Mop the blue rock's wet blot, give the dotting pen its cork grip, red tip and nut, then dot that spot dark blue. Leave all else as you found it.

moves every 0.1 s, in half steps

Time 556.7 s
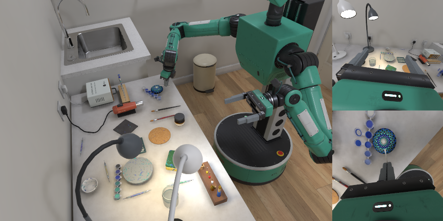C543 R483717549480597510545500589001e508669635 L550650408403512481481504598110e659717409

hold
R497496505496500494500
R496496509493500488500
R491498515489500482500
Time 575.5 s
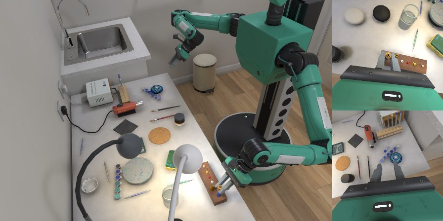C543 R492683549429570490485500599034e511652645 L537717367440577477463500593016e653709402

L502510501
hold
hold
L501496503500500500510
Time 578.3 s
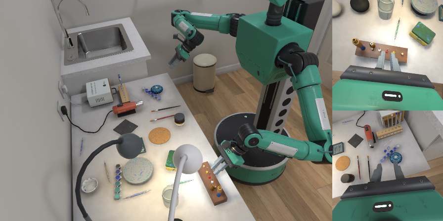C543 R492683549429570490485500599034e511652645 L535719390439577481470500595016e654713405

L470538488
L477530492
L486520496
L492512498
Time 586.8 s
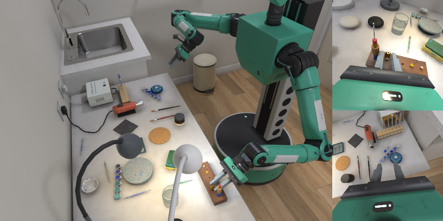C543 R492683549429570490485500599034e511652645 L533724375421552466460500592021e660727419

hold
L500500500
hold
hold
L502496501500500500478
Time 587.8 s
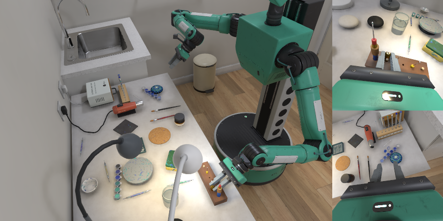C543 R492683549429570490485500599034e511652645 L532724374422552466460500592016e659727419

L502480501
L507464503
L513452506
L527442513
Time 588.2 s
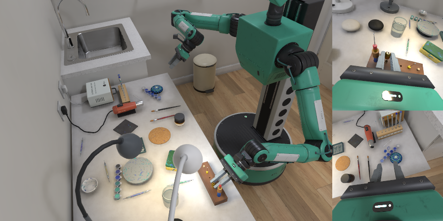C543 R492683549429570490485500599034e511652645 L533718375422552466460500592016e659725417

L542438515
L554432512
L560430504
L563426497
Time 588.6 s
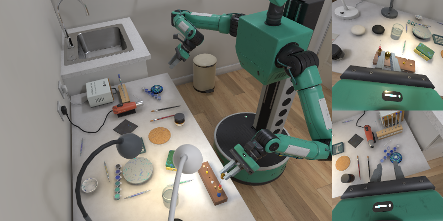C543 R492683549429570490485500599034e511652645 L544705377422552466460500592016e666721414

L561428493
L539446492
L516466490
L502488492
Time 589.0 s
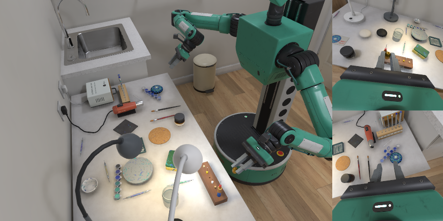C543 R492683549429570490485500599034e511652645 L552694375422552466460500592016e671716411

L497502496
hold
hold
hold
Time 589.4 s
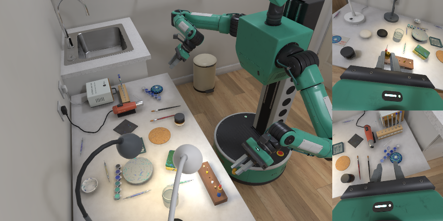C543 R492683549429570490485500599034e511652645 L551695374422552466460500592016e671716411

L495498497
L486498493
L475498488
L465500486
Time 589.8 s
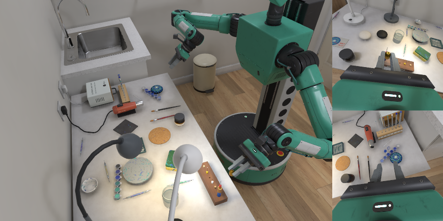C543 R492683549429570490485500599034e511652645 L547695372422552466460500592016e668715410

L462500482
L462500482
L467500485
L474502490
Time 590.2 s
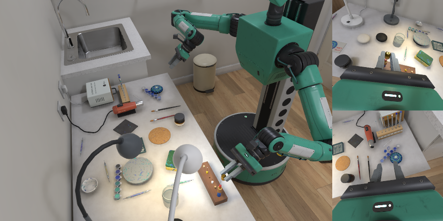C543 R492683549429570490485500599034e511652645 L540696368422552466460500592016e662713407

L486506496
L496512500
L502516501
L502520501
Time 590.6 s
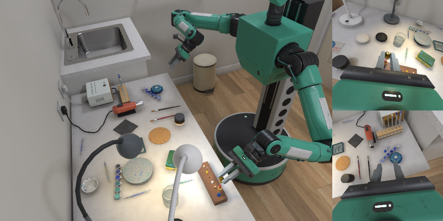C543 R492683549429570490485500599034e511652645 L538699368422552466460500592016e660714407

L502524501
L501526503
L501522503
L501514503
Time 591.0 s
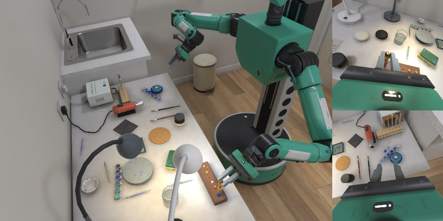C543 R492683549429570490485500599034e511652645 L538704368422552466460500592016e661716409

L502506501
hold
hold
hold
L501504503
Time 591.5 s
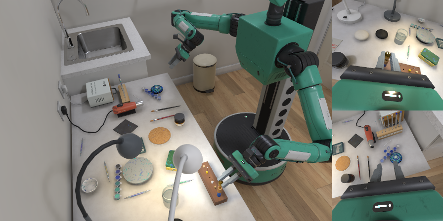C543 R492683549429570490485500599034e511652645 L538705368422552466460500592016e662717410

L501512503
L501520503
L502522501
L502516501499508502500
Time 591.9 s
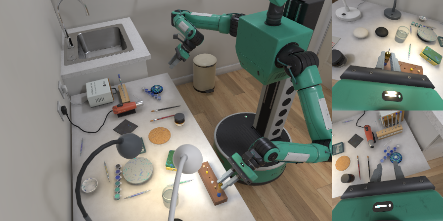C543 R492683549429570490485500599034e511652645 L538709368422552466460500592016e662718411

L502508501499516502500
L501504503500528500500
L501504503499536497500
L502504501501540498500e511462472
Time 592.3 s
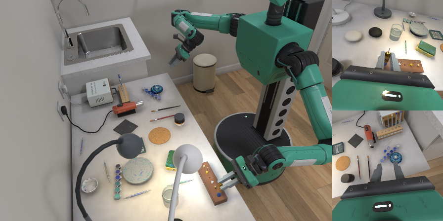C543 R492683549429570490485500599034e511652645 L538709368415551483481501598016e667713408

L502504501501538498500
L502504501499532497500
L501502503499524497500
L502502501501514498500
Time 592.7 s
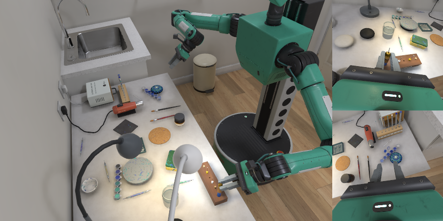C543 R492683549429570490485500599034e511652645 L538709368414551501501500600016e667709404

hold
hold
hold
R504494491494500499500 L501494503
R506488478486498498500 L501482503
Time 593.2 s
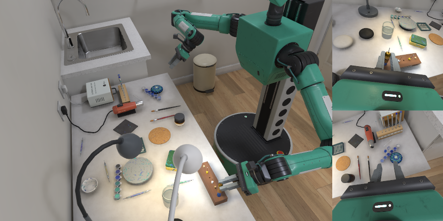C543 R492682548430570489486501599034e511652645 L538709368414551502502500600016e666708404

R508480464474496499500 L501464503
R509472453466494497500 L502448505
R511470448463494498500 L497432516505500498500
R512470446463494498500e497508492 L489418528512502497500
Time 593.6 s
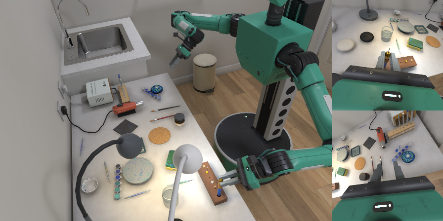C543 R493677539431567472482522596034e510654644 L538700369415552503502498600016e666704401

R512472446464492496500 L482408543520502496500e464464472
R511470448463492494500 L479406554527502495500e455466473
R511470448463492494500 L471416571535502492500e446470475
R511468448463492494500 L466430583542502491500e438480482
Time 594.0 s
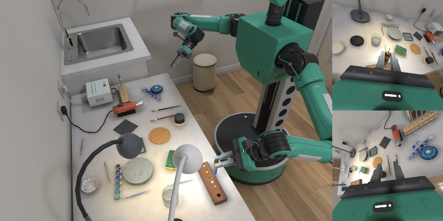C543 R495672529435560454479544587034e510657643 L534684377417554511503483599016e657696395

R513468449464490492500 L459448598548502492500
R513470449465490490500 L455458605553502490500
R513468449465490490500 L453462610556502489500
R513468449465490490500 L451462610556502489500
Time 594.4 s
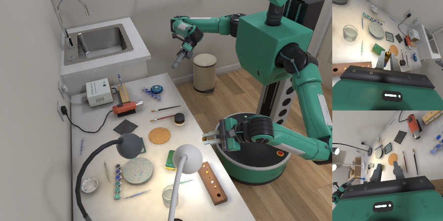C543 R498666517442550436477566572034e509662640 L525674397421553531501450587016e643696394

R515466449466488488500 L450462611556502489500e414524519
R515468449467488487500 L453462610556504489500e415528526
R515468449467488487500 L453462610556504489500e418528530
R515466449467488487500 L452460608556502489500e423526532
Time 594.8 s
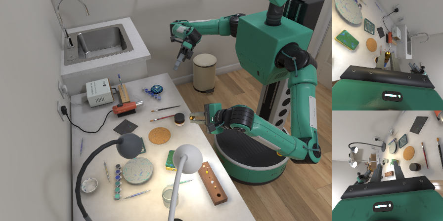C543 R500659505453536419479584549034e508668636 L514665423427541555495418556016e626701399

R517466450467486487500 L452458608557502487500e423526537
R516466452469484486500 L453458606556502489500e427528543
R514466451469484486500 L453460606556502489500e429530548
R513468453472484485500 L455460601553502490500e433530553
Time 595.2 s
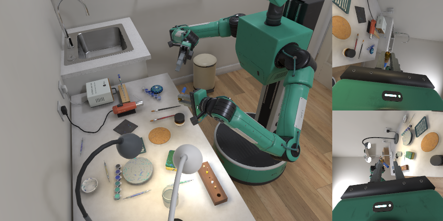C543 R503652494465520408484595527034e507675630 L503657445431523569487403519016e611706407

R513474462475488486500 L464466582544502490500
R510480474482492492500 L474474561534500494500
R508488488 L487486533519500498500
R504494497 L497494512
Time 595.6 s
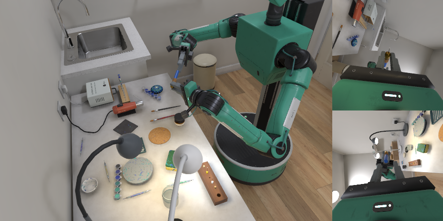C543 R505648488473511404490599514034e507679625 L497652458432509573482402495016e603710415

R502498501500498500500
hold
hold
R504498502
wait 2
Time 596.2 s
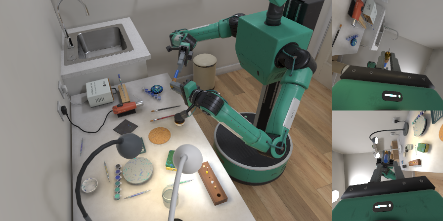C543 R505648488474511404490599514034e507679625 L497652458433509573482402495016e602710415

R504498502
hold
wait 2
R503498499502500514500
R501498494507498532500
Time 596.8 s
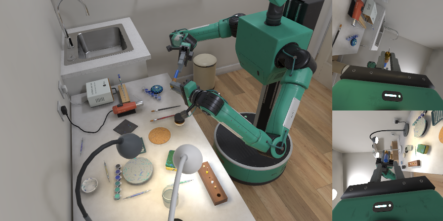C543 R505648487473510404483597515034e507679625 L497652458433509573482402495016e602710415

R499498488513494552500
R498500486519492568500
R498500486520490576500
R496500485521490578500
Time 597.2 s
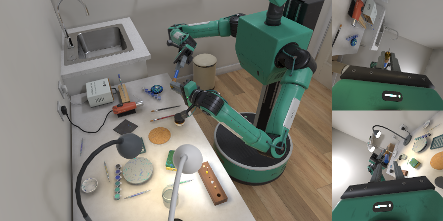C543 R504649484474510404439575524034e505669626 L497652458433509573482402495016e602710415

R496498485522492576500
R498498486520492576500
R499498484519490577500
R496500485521490578500
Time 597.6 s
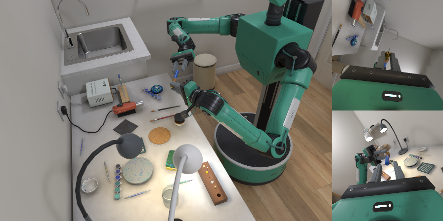C543 R503649481474510404410534528034e504656625 L497652458433509573482402495016e602710415

R496498485521492578500
R496498485519492577500
R497498483519490577500
R497500483522490576500
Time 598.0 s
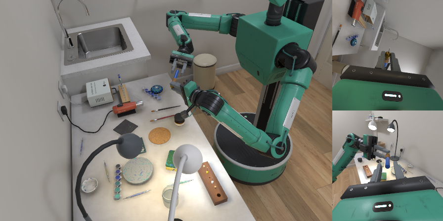C543 R502649477475510404407470521034e503644622 L497652458433509573482402495016e602710415

R499500484522492576500
R498498486519492577500
R498498486519490577500
R496498485519490573500
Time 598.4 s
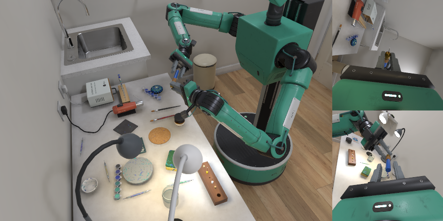C543 R501649473475510404437423508034e504632618 L497652458433509573482402495016e602710415

R496498489517494559500
R499500493511496543500
R501498498505498522500
R502498501501498507500
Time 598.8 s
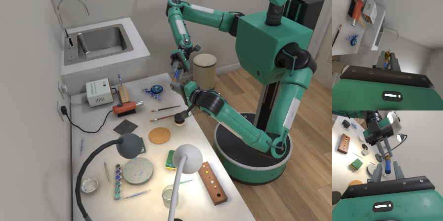C543 R500649472475510404459409501034e506625616 L497652458433509573482402495016e602710415

hold
R502498501500500500500
hold
R500498500500502500500
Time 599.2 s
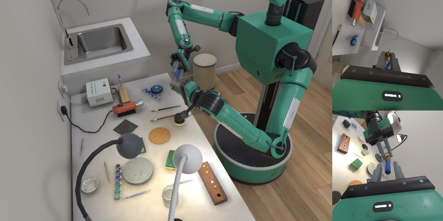C543 R500649472475510404459409501034e506625615 L497652458433509573482402495016e602710415

R501498498
R500498496500504500500
R500498496
R501498498502502501500
